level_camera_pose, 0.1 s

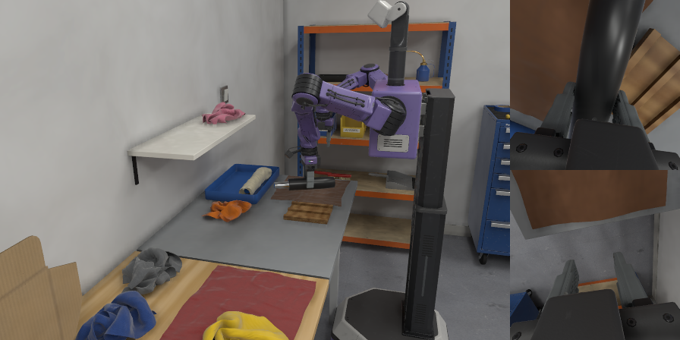R 305 562 2022, 0 100 0, -95 0 32, 47. L 204 638 1706, 0 100 0, 8 0 -100, 49. Base. Camera 732, -1 32 95, 100 3 0
R576640756500600500405500532047 L551659677500600500508500400049 B500500500

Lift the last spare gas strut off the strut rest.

R580643755500600500405500532047 L554660684500600500527500404040
